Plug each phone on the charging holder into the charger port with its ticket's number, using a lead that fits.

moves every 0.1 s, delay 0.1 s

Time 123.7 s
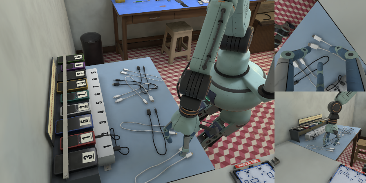C543 R533657353495600492417491445056t500464647i531518647m469518647e568540420

R502505500
hold
hold
Rt500501500i493496500m507496500
Ri496497502m504497502
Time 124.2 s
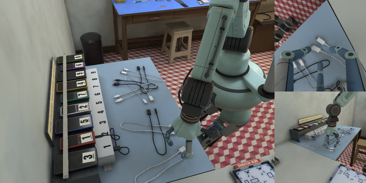C543 R534660353495600496421494439056t500464647i531518647m469518647e567543416

Ri496497502m504497502
Ri495497501m504497501
Ri495497501m506497500
Ri494497500m507496499
Ri493496499m507496499
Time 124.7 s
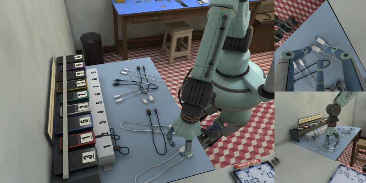C543 R534660353495600496421494439044t500464647i524513649m477513649e567543416

Ri492496499m507496499
Ri493496499m507496499
Ri493496499m506497499
hold
hold
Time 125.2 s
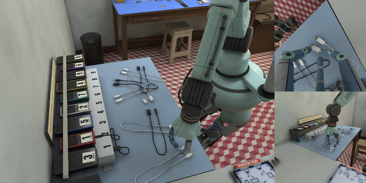C543 R534660353495600496421494439028t500465647i514508648m487508647e567543416

R500504499500501500500
R500507498499502501500
R500508499
R500507500
R500506500
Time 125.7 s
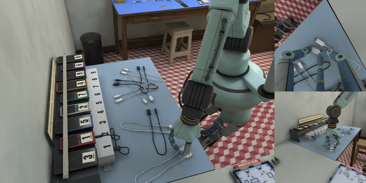C543 R534662352494600495420492441026t500465647i512507647m488507647e567544415

R500505500
R500503501
hold
R500501500
hold
Ri494496498m506496499
hold
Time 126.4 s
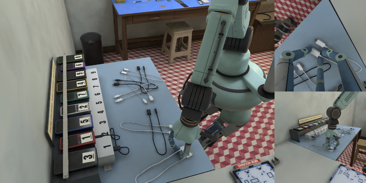C543 R535664352494600495420493441026t500465647i512507647m488507647e566545415

Rm506497499
Ri495498498m507496497
Ri492497498m509495496
Rt500501499i492498497m510495494
Ri491498496m510495494
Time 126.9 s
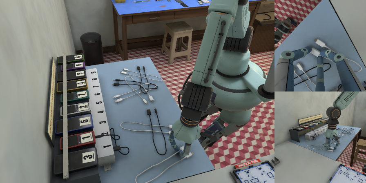C543 R534664352494600495420493441021t500464647i508504647m492505647e566545415

Rt500502499i489497494m511495494
Rt500503500i488498494m511496494
hold
hold
R498498499505500494500i496498498m505498498
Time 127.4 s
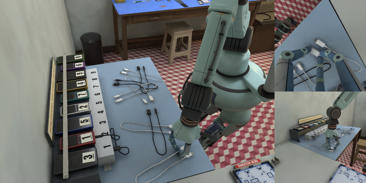C543 R535664352494600495420493441020t500464646i507503647m492504647e566545415

R497496498509500488500t500509498i488494493m513493493
R496494496510500485500t500516495i480490486m521489486
R496494496510500485500t500516495i476489484m524489484
R496495497511500485500
R497496497511500484500t500515495m524490484
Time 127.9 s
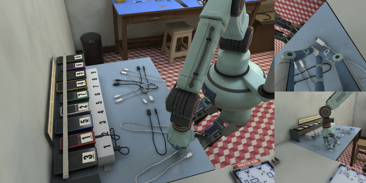C543 R534661352514599510421517442014t500469646i507500646m492501646e561553409

R497498498510500485500i476491484
R497499498511500485500
R497499498511500485500t500515494i476490484
R497500498510500485500
R497500498509500486500
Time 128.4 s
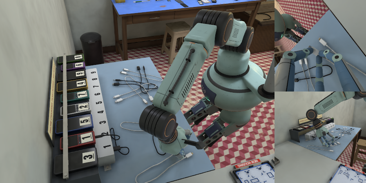C543 R533659351540587529430550449014t500470646i507500646m492500646e553573399

R498501499508500489500
R500501500505500493500
hold
hold
hold
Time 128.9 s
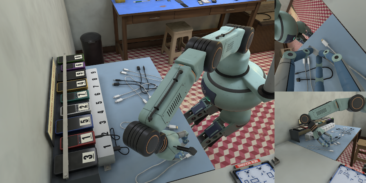C543 R533659351553575539440566455014t500470646i507500646m492500647e549591395

hold
Rt500506502i485494491m518493489
hold
hold
Rm518494490
Rt500507500i484496492
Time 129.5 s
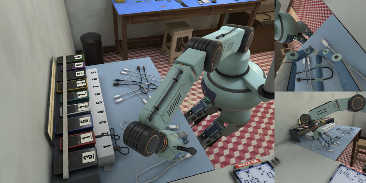C543 R533659351553575539440566455015t500469649i507498646m492499646e549591395

Rm517495490
Rm517495490
hold
hold
Rt500511498
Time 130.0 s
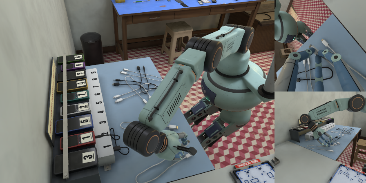C543 R533659351553575539440566455012t500474650i507498646m492498647e549591395

Rt500509500
Rt500506500
Rt500500501i484498492m518496490
Rt500499501m518497490
Rt500498501
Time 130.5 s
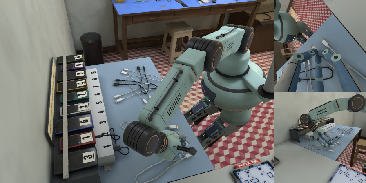C543 R533659351553575539440566455007t500480650i507498646m492498647e549591395

Ri485499492m518498490
hold
hold
Rt500518492
Rt500519492
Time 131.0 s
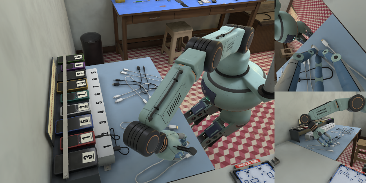C543 R533659351553575539440566455008t500479651i507498646m492499647e549591395

Rt500519491
Rt500514493i485497492m516496491
Rt500507497i488496493
Rt500502500
hold
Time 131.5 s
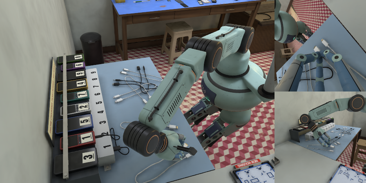C543 R533659351553575539440566455000t500494645i508501647m493501647e549591395

Rt500499501
hold
hold
Ri496503499m502502499
Rt500506497i490499496m508498496
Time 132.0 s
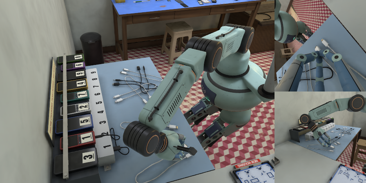C543 R533659351553575539440566455000t500492647i507499647m494500646e549591395

hold
hold
Ri490497495
hold
hold
R495493503499510504500
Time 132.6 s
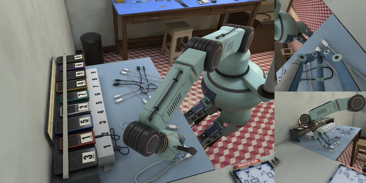C543 R533659351553575539440566455000t500492647i508502648m493503647e549591395

R490486507498520509500
R486483511498528511500
R485485512497533512500
R484487512497535512500
R485489512497535511500
